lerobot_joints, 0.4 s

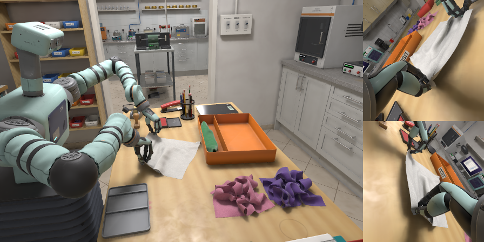R joints 84 67 -72 135 -143 72 -142, 423 -93 947, 1 1 -100, 80 60 1, 0, tips 11 29 105, 16 40 104, 2 39 106. L joints 98 73 -91 129 74 -55 74, 464 130 943, 1 -1 -100, -84 54 -1, 0, tips 13 -33 103, 17 -45 104, 3 -45 104. Torso joints 214. Base. Camera 476 -868 1448, 11 90 -41, 99 -13 -3
{"right_j1.pos": 83.5, "right_j2.pos": 67.4, "right_j3.pos": -72.0, "right_j4.pos": 135.0, "right_j5.pos": -143.0, "right_j6.pos": 71.9, "right_j7.pos": -141.5, "right_grip.pos": 0, "right_thumb_x.pos": 11.3, "right_thumb_y.pos": 28.9, "right_thumb_z.pos": 104.9, "right_index_x.pos": 15.6, "right_index_y.pos": 39.6, "right_index_z.pos": 104.3, "right_middle_x.pos": 2.0, "right_middle_y.pos": 39.0, "right_middle_z.pos": 105.6, "left_j1.pos": 97.7, "left_j2.pos": 73.3, "left_j3.pos": -91.3, "left_j4.pos": 128.5, "left_j5.pos": 73.7, "left_j6.pos": -55.3, "left_j7.pos": 73.8, "left_grip.pos": 0, "left_thumb_x.pos": 13.5, "left_thumb_y.pos": -33.0, "left_thumb_z.pos": 103.4, "left_index_x.pos": 17.2, "left_index_y.pos": -45.2, "left_index_z.pos": 104.3, "left_middle_x.pos": 3.2, "left_middle_y.pos": -45.2, "left_middle_z.pos": 103.8, "t1.pos": 213.9, "forward.pos": 0.0, "left.pos": 0.0, "turn_left.pos": 0.0}

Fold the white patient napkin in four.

{"right_j1.pos": 84.0, "right_j2.pos": 68.1, "right_j3.pos": -71.6, "right_j4.pos": 134.5, "right_j5.pos": -141.4, "right_j6.pos": 71.5, "right_j7.pos": -142.5, "right_grip.pos": 0, "right_thumb_x.pos": 13.4, "right_thumb_y.pos": 42.0, "right_thumb_z.pos": 100.9, "right_index_x.pos": 16.3, "right_index_y.pos": 31.1, "right_index_z.pos": 100.5, "right_middle_x.pos": 3.5, "right_middle_y.pos": 33.9, "right_middle_z.pos": 102.8, "left_j1.pos": 97.7, "left_j2.pos": 73.3, "left_j3.pos": -91.3, "left_j4.pos": 128.5, "left_j5.pos": 73.7, "left_j6.pos": -55.3, "left_j7.pos": 73.8, "left_grip.pos": 0, "left_thumb_x.pos": 14.2, "left_thumb_y.pos": -39.7, "left_thumb_z.pos": 101.2, "left_index_x.pos": 16.9, "left_index_y.pos": -40.2, "left_index_z.pos": 102.3, "left_middle_x.pos": 3.3, "left_middle_y.pos": -44.4, "left_middle_z.pos": 103.6, "t1.pos": 213.9, "forward.pos": 0.0, "left.pos": 0.0, "turn_left.pos": 0.0}
